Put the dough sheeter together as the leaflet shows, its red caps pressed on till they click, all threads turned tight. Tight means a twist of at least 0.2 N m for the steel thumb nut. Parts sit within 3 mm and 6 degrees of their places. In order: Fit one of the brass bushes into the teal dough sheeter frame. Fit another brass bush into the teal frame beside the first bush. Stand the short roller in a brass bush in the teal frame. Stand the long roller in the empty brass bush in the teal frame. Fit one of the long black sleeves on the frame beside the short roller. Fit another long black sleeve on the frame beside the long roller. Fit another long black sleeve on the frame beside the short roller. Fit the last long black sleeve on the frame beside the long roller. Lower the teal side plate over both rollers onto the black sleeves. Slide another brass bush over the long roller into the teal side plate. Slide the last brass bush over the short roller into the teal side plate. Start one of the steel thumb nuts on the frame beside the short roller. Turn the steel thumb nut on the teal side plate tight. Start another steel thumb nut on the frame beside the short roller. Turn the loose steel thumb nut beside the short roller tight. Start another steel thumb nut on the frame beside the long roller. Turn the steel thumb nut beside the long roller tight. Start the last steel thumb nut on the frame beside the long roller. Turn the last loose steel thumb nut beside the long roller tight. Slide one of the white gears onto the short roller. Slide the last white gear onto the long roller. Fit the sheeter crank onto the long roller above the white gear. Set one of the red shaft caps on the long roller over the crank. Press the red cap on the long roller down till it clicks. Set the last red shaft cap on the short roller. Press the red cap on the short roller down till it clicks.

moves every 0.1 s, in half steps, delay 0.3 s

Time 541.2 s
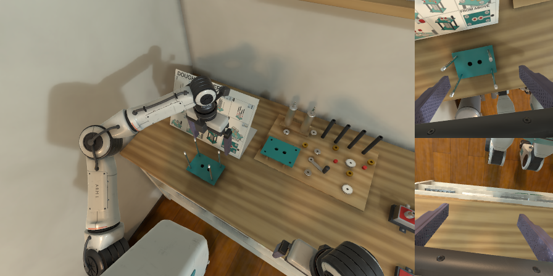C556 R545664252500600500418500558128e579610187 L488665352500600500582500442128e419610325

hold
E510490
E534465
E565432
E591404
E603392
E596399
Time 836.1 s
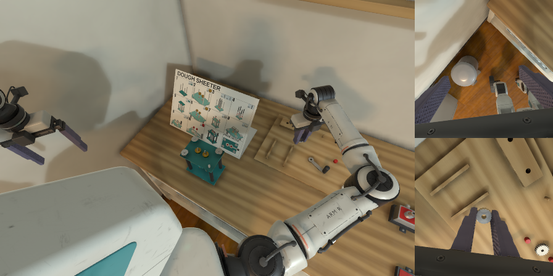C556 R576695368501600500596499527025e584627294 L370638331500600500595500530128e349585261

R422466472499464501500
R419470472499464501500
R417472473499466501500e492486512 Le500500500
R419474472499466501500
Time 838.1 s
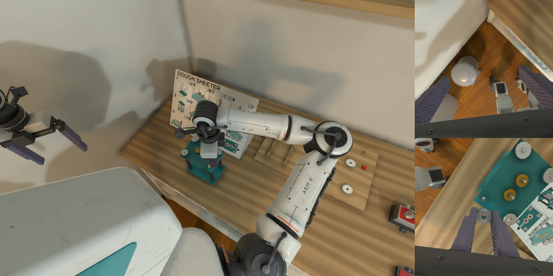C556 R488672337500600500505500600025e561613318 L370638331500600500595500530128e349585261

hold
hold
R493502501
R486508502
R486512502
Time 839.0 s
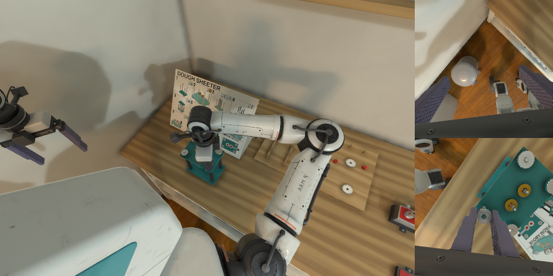C556 R485676337501600500504500600025e558614321 L370638331500600500595500530128e349585261

R500514500
R500512500
R500510500499506501500
R500506500499542501500
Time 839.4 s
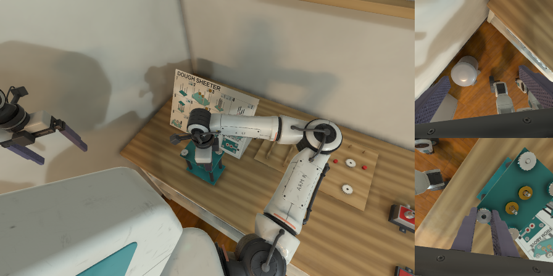C556 R484679337501600500504500600025e558616321 L370638331500600500595500530128e349585261

R500502500500580500500e503490497
R500504500500594500500
R500504500500596500500
R500502500500598500500
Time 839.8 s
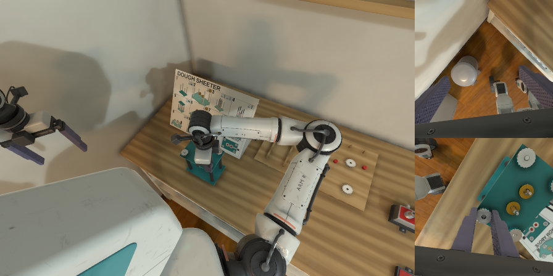C556 R484681337500600500518500598025e558616321 L370638331500600500595500530128e349585261

R500502500500598500500e503492497
R500502500500598500500
R500502500500598500500
R500502500500596500500
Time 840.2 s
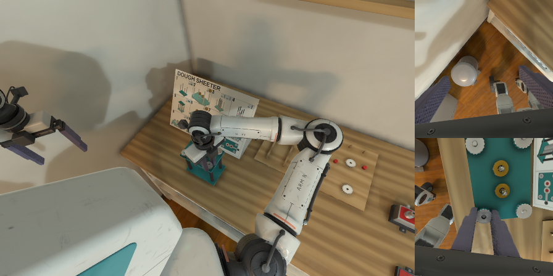C556 R484681337500600500580500561025e558614321 L370638331500600500595500530128e349585261

R500502500500596500500e499490499
R500504500500598500500
R500504500500598500500
R500502500500596500500
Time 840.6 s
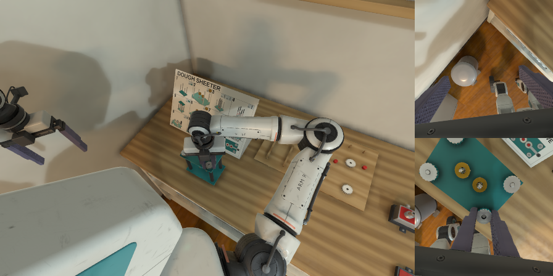C556 R484681337500600500600500490025e558613320 L370638331500600500595500530128e349585261

R500502500500596500500e499492499
R500502500499598501500
R500502500499592501500
R500502500500556500500
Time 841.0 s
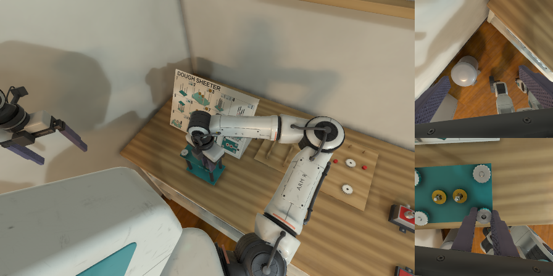C556 R484681337500600500566500425025e557612320 L370638331500600500595500530128e349585261

R500502500500518500500
hold
hold
R500502500500500500510
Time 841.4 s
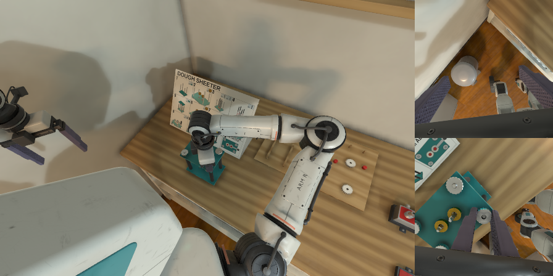C556 R484681337500600500511500401025e558610320 L370638331500600500595500530128e349585261

R500502500500500500509
hold
hold
R500502500
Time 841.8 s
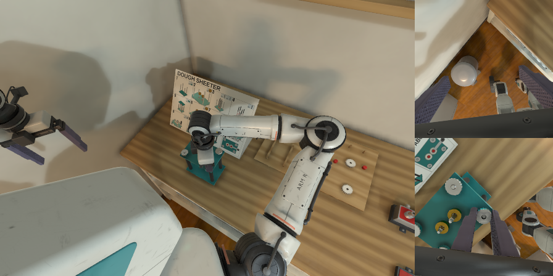C556 R484681337500600500509500400025e558610320 L370638331500600500595500530128e349585261

hold
R500500500500474500500
R500500500500430500500e500498500
R501500501500400500500
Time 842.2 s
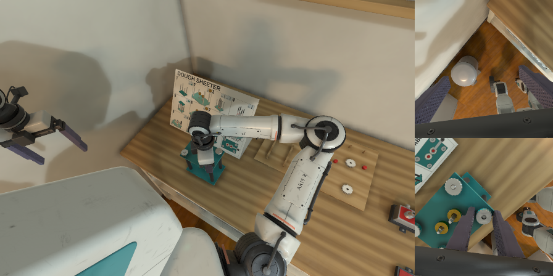C556 R484681337500600500509500400034e558611320 L370638331500600500595500530128e349585261

R500500500500392500500
R500500500500392500500
R500498500501392499500
R500500500501392499500e499502501
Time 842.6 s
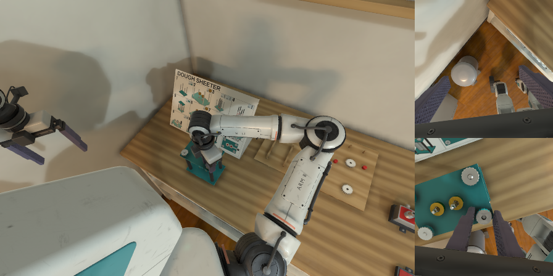C556 R484681337500600499569500428034e558612320 L370638331500600500595500530128e349585261

R500500500500392500500
R500500500500392500500
R501500501500392500500
R500500500500392500500e500502500
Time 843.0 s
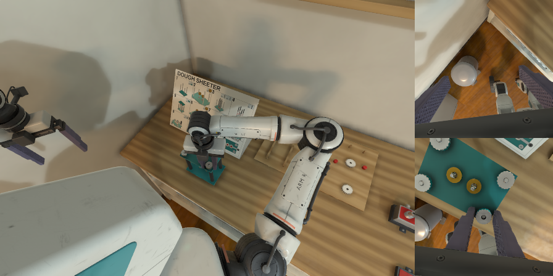C556 R484681337500600500600500502034e558613321 L370638331500600500595500530128e349585261

R500500500500392500500
R500500500500390500500
R500500500500392500500
R500500500500392500500e500502500
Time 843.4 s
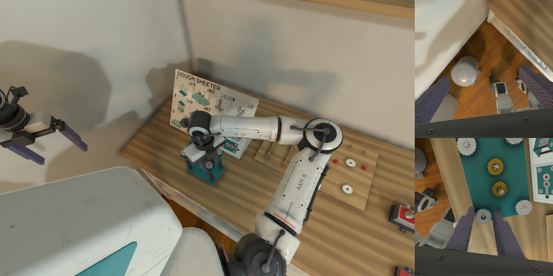C556 R484681337500600500573500568034e558614321 L370638331500600500595500530128e349585261

R500498500500392500500
R500498500500392500500
R500500500500392500500
R500502500500392500500e499504501
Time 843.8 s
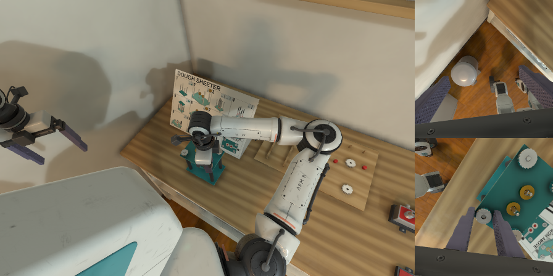C556 R484681337500600500498500600034e558616321 L370638331500600500595500530128e349585261

R500500500500392500500
R500500500500390500500
R500500500501390499500
R500500500501392499500e500498500
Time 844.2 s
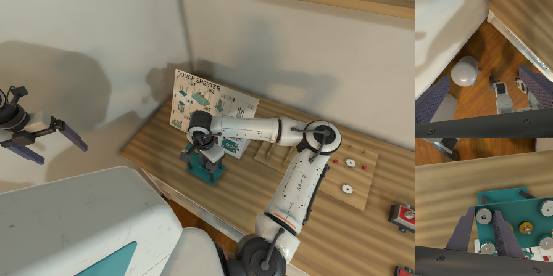C556 R484681337500600500418500558034e558617321 L370638331500600500595500530128e349585261

R500500500499392499500
R500498500499392499500
R500500500500392500500
R500502500500392500500
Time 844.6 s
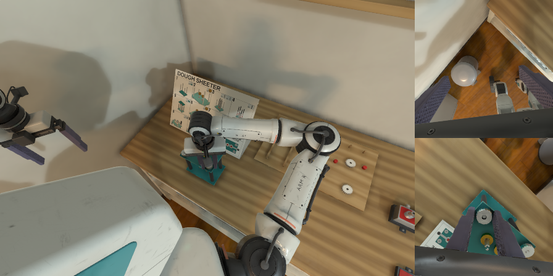C556 R484681337500600500403500477034e558618321 L370638331500600500595500530128e349585261

R500500500500392500500e500500500
R500500500500416500500
R500500500500460500500
hold
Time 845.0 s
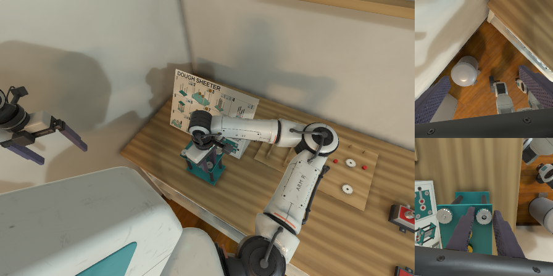C556 R484681337500600500442500418034e558620322 L370638331500600500595500530128e349585261

hold
R500500500500502500466
hold
hold
hold
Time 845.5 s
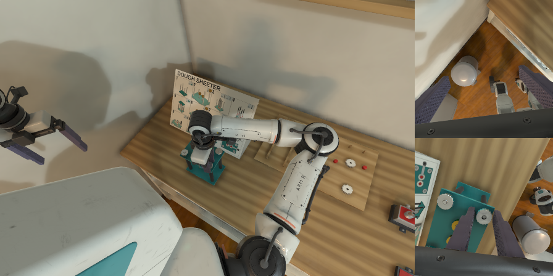C556 R484681337500600499467500405034e558620322 L370638331500600500595500530128e349585261

R500500500501508499500
R500500500501546499500
R500500500500586500500
R500500500501604501500
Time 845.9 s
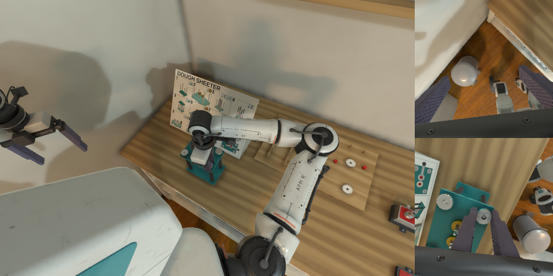C556 R484681337500600499466500406025e558620322 L370638331500600500595500530128e349585261

R500500500501608501500e503494497
R501500501499610501500
R501500501499610501500
R501500501500608500500e503490497
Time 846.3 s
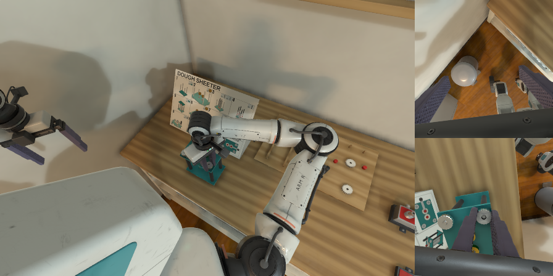C556 R484681337500600500416500446024e558620322 L370638331500600500595500530128e349585261

R501500501500608500500
R501500501500608500500
R501500501500608500500
R501500501500608500500e503492497
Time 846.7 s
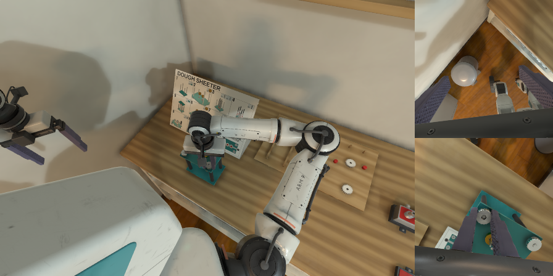C556 R484681337500600500403500526024e558618321 L370638331500600500595500530128e349585261

R501500501500610500500
R501500501500610500500
R501500501500608500500
R503500500500608500500e502486496
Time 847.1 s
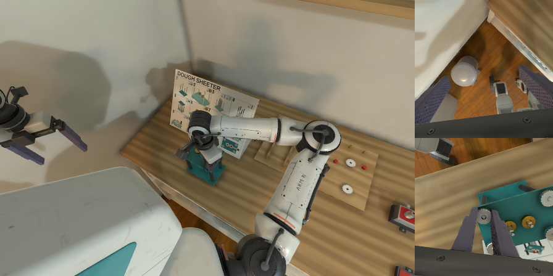C556 R484681337500600500454500589024e558617321 L370638331500600500595500530128e349585261

R503500500500608500500
R501500499500608500500
R501500499500608500500
R501500499500608500500
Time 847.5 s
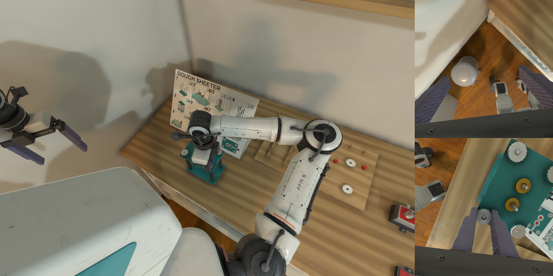C556 R484681337500600500535500594024e558615321 L370638331500600500595500530128e349585261

R501500499500610500500e500488497
R500500500500610500500
R500500500500608500500
R500500500500608500500
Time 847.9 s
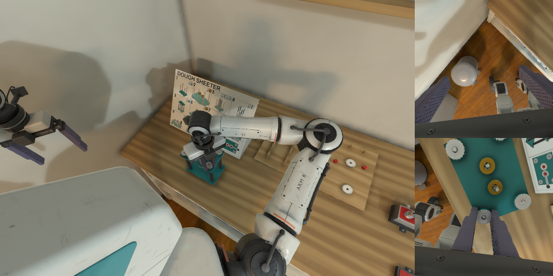C556 R484681337500600500596500526024e558613320 L370638331500600500595500530128e349585261

R500500500500608500500
R500500500500608500500e500488497
R500500500500608500500
R500500500500608500500
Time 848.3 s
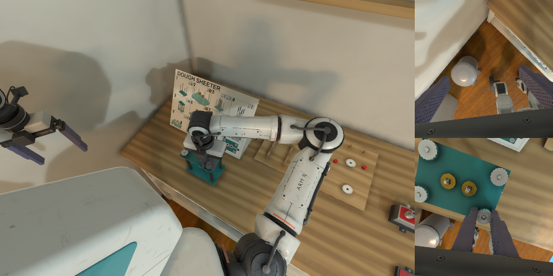C556 R484681337500600500589500455024e558613320 L370638331500600500595500530128e349585261

R500500500500600500500
R500500500500562500500
R500500500500522500500
hold
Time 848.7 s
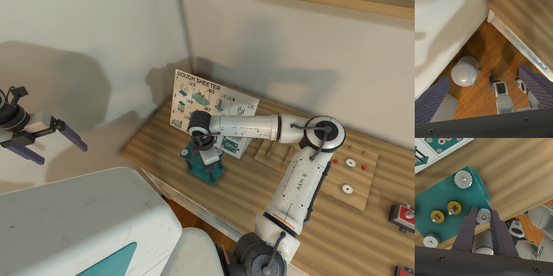C556 R484681337500600500528500404024e557611320 L370638331500600500595500530128e349585261

hold
R500500500500500500510
hold
hold
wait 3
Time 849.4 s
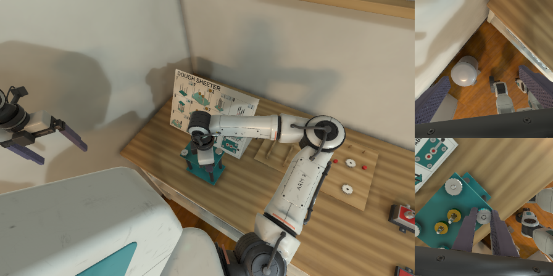C556 R484681337500600500510500400024e557611320 L370638331500600500595500530128e349585261

R500500500500492500500
R500500500500454500500e501498499
R500500500500412500500
R500500500500394500500
